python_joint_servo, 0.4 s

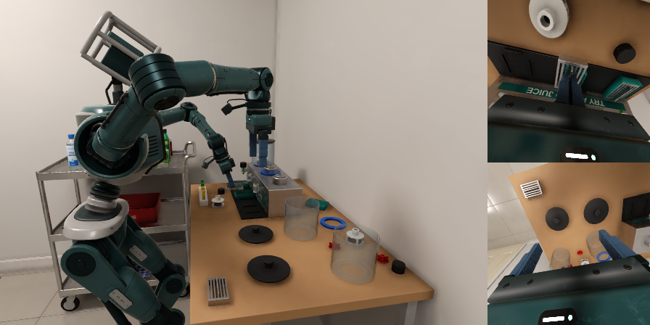R joints 138 48 -124 99 -59 91 -138, 439 -258 321, 0 0 -100, 0 100 0, 110. L joints 104 54 -123 124 65 -61 77, 431 217 83, 33 -1 -94, 1 100 -1, 3. Torso joints 363. Base. Camera 265 -1005 504, 17 95 -25, 98 -18 0
right.servo_j([2.416, 0.831, -2.160, 1.729, -1.032, 1.580, -2.408])
right.gripper.move(0.110)
left.servo_j([1.815, 0.942, -2.145, 2.163, 1.128, -1.070, 1.341])
left.gripper.move(0.003)
torso.move(0.363)
base.move(0.000, 0.000, 0.000)

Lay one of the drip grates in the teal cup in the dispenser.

right.servo_j([2.415, 0.832, -2.161, 1.733, -1.035, 1.577, -2.405])
left.servo_j([1.783, 0.914, -2.137, 1.991, 1.185, -1.002, 1.207])
left.gripper.move(0.000)
torso.move(0.365)
